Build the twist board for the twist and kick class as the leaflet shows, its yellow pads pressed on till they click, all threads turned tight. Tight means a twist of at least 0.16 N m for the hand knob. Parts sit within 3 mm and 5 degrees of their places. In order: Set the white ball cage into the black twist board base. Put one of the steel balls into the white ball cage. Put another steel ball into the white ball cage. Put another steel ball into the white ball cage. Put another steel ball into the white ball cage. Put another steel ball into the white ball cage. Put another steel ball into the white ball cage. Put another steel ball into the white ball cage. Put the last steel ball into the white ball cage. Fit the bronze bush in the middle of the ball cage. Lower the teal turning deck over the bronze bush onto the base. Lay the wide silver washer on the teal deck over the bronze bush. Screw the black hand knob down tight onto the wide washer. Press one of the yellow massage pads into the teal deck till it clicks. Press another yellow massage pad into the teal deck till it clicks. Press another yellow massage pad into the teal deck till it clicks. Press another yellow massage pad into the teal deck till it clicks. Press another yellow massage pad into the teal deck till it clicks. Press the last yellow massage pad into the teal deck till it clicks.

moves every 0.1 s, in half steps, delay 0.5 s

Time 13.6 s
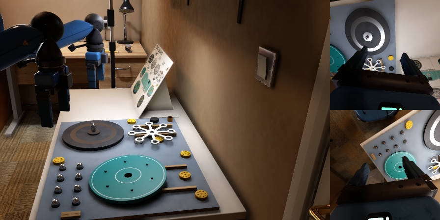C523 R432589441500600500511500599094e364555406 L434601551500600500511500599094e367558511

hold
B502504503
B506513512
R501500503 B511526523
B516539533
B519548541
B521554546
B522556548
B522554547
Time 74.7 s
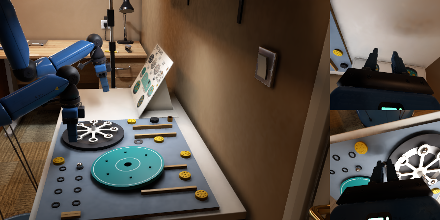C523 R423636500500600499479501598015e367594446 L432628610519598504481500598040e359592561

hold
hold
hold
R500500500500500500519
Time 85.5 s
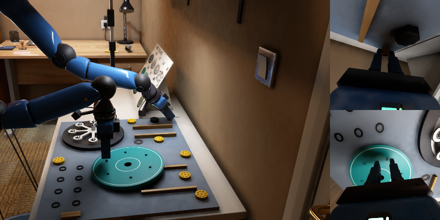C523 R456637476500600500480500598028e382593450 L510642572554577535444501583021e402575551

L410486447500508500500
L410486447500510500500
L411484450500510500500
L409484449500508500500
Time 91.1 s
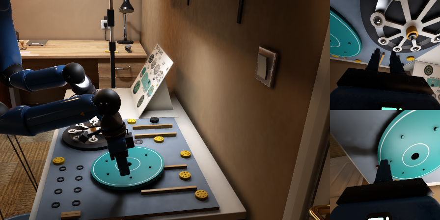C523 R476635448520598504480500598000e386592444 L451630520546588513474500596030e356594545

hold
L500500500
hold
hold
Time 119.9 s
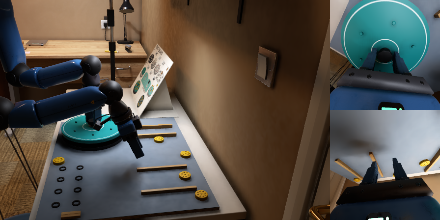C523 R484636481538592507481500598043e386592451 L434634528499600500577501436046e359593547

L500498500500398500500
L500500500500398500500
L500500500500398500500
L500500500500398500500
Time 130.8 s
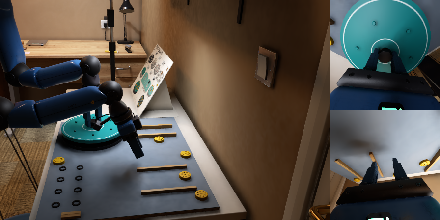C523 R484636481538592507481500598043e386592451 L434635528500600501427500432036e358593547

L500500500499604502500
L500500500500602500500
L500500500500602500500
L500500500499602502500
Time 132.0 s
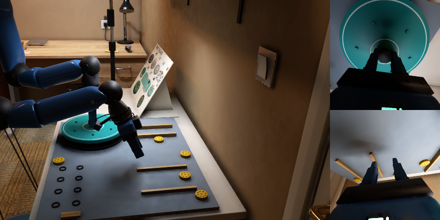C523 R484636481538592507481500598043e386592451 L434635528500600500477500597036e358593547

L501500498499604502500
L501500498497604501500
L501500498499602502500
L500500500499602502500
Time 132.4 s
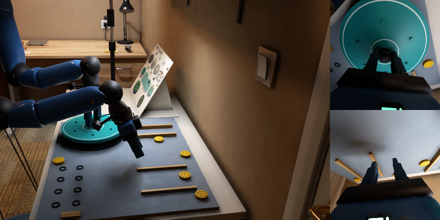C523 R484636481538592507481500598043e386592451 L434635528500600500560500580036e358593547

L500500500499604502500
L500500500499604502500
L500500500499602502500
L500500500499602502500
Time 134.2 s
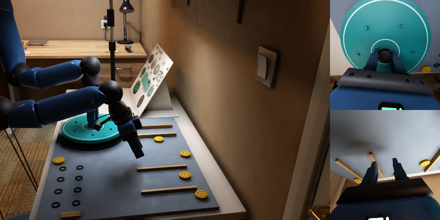C523 R484636481538592507481500598043e386592451 L434635528500600501497501400036e358593547

L498498499500418500500
L498498499500402500500
L500500500500398500500
L500500500500396500500
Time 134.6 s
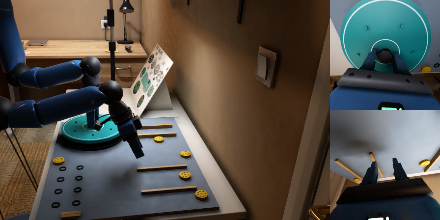C523 R484636481538592507481500598043e386592451 L434635528500600501498501400046e358593547

L500500500500398500500
L500500500502398501500
L500500500502398501500
L500498500500398500500
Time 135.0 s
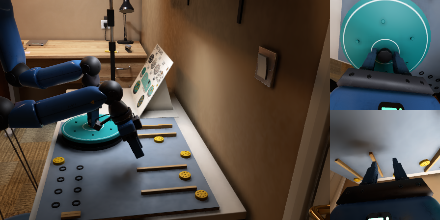C523 R484636481538592507481500598043e386592451 L434635528499600500547501412046e358593547

L498498499500396500500
L498500499500396500500
L500500500501398498500
L500500500500398500500
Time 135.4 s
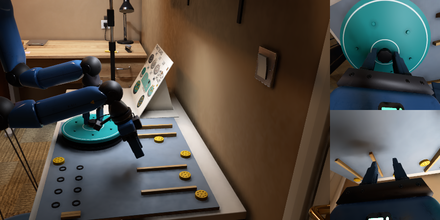C523 R484636481538592507481500598043e386592451 L434635528499600500598501480046e359593547

L500500500500398500500
L500500500502398501500
L500498500500398500500
L500498500500398500500
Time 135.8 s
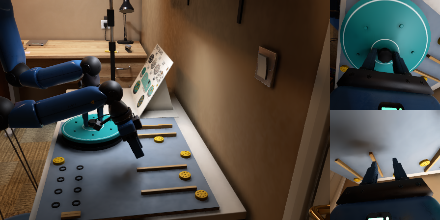C523 R484636481538592507481500598043e386592451 L434635528499600500583501556046e358593547

L500500500500396500500
L500500500500396500500
L500500500500398500500
L500500500500398500500
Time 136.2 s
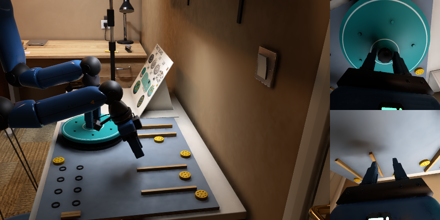C523 R484636481538592507481500598043e386592451 L434635528499600500520500598046e358593547

L500500500502398501500
L500498500502398501500
L500498500501396498500
L500500500501398498500
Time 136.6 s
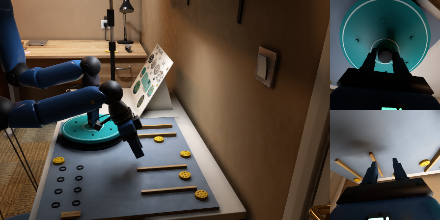C523 R484636481538592507481500598043e386592451 L434635528500600500444500583046e358593547

L497500501500398500500
L497500501500398500500
L500500500500404500500
L500500500500440500500
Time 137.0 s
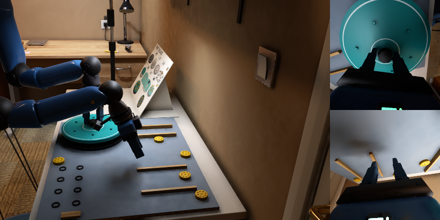C523 R484636481538592507481500598043e386592451 L434635528500600500402500520046e359593547

L500498500
hold
hold
L500500500500500500487
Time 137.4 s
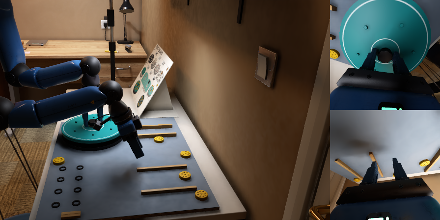C523 R484636481538592507481500598043e386592451 L434635528500600500412500453046e358593547

hold
hold
hold
hold
hold
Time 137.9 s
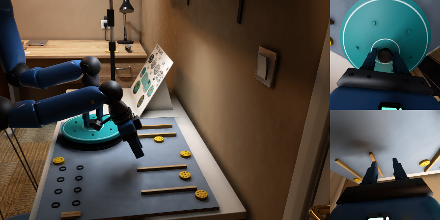C523 R484636481538592507481500598043e386592451 L434635528500600500427500432046e358593547

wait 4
L500500500500506500500
L500500500500544500500
L500500500500584500500
L500500500500600500500
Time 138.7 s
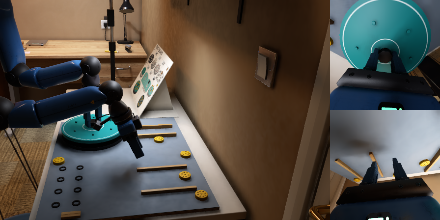C523 R484636481538592507481500598043e386592451 L434635528500600500427500432036e358593547

L500500500500602500500
L500500500500602500500
L500500500498602499500
L500500500498602499500
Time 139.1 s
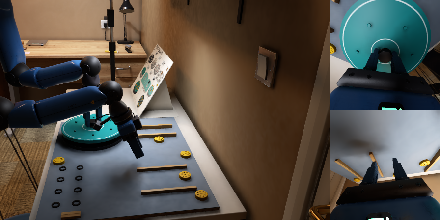C523 R484636481538592507481500598043e386592451 L434635528500600500413500450036e358593547

L500500500500604500500
L500500500500604500500
L500500500499602502500
L500500500499602502500
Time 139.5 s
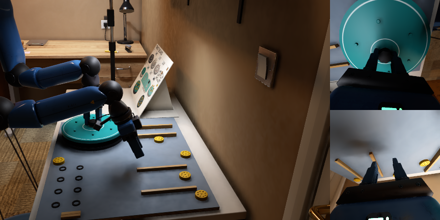C523 R484636481538592507481500598043e386592451 L434635528500600500403500525036e358593547

L500500500500604500500
L500500500500602500500
L500500500499602502500
L500500500499602502500
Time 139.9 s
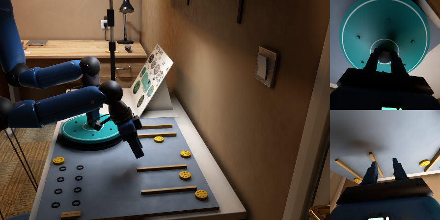C523 R484636481538592507481500598043e386592451 L434635528500600500450500586036e358593547

L501500498498604499500
L501500498498604499500
L501500498499602502500
L500500500499602502500
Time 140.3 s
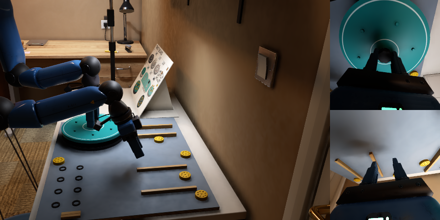C523 R484636481538592507481500598043e386592451 L434635528500600500525500597036e358593547

L500500500497604501500
L500500500499604502500
L500500500499602502500
L500500500499602502500
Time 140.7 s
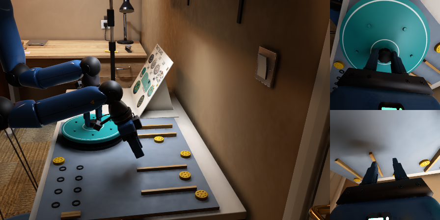C523 R484636481538592507481500598043e386592451 L434635528499600500586500550036e358593547

L500500500499602502500
L500500500499604502500
L500500500499604502500
L500500500500604500500
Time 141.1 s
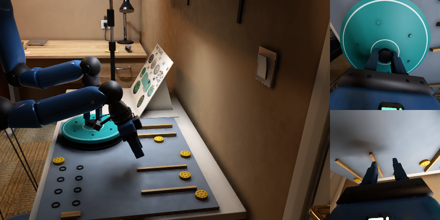C523 R484636481538592507481500598043e386592451 L434635528499600500599501484036e358593547

L500500500500596500500
L500500500500558500500
L500500500500520500500
hold
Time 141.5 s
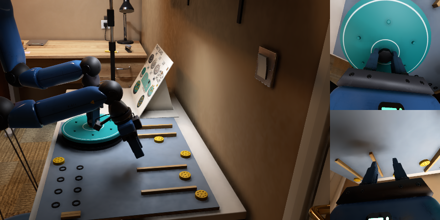C523 R484636481538592507481500598043e386592451 L434635528499600500550501414036e358593547

hold
R500500500500500500508 L500500500500500500510
hold
hold
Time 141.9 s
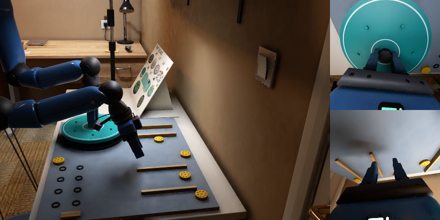C523 R484636481538592507481500598043e386592451 L434635528500600501497501400036e358593547

hold
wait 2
R501498498 L500500500500492500500
R510498492501502498500 L500500500500456500500
R522500483501504498500 L500498500500418500500
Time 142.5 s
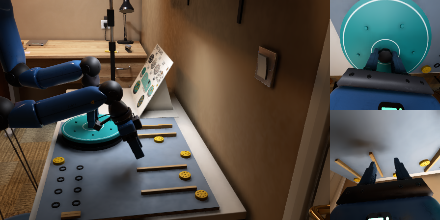C523 R484636481538592507481500598051e386592451 L434635528500600501497501400042e358593547

R540500468501508498500 L500498500500402500500
R559500456500512496500 L500500500500398500500
R572500445499516495500 L500500500500396500500
R578500439499516495500 L498500499502396501500
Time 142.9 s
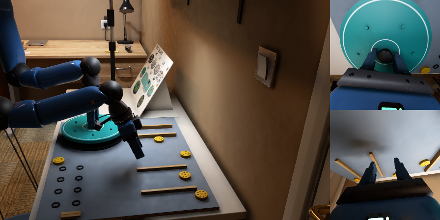C523 R484636481538592507481500598051e386592451 L434636528500600501499501400046e358593547

R579498437500516496500 L498500499502398501500
R578498439501518494500 L500500500500398500500
R578498439500518493500 L500500500500398500500
R578498439499516495500 L500500500500396500500
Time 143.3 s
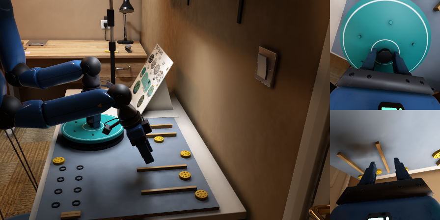C523 R494636473541591505489500599051e392590451 L434635528499600500570501429046e358593547

R578500439499516495500 L500498500500398500500
R577504441500516493500 L500498500500398500500
R565510448501514494500 L500500500502398501500
R552516459500512496500 L500500500502398501500
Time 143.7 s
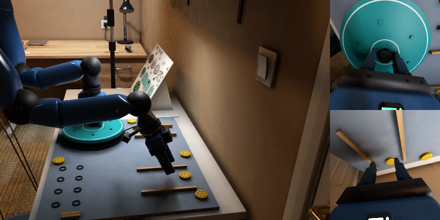C523 R512636459545589499502500600051e405585449 L434636528499600500600501500046e358593547

R531522474499508497500 L500500500501398498500
R513520489 L500500500501396498500
R504512498 L498498499500396500500
L498498499500398500500
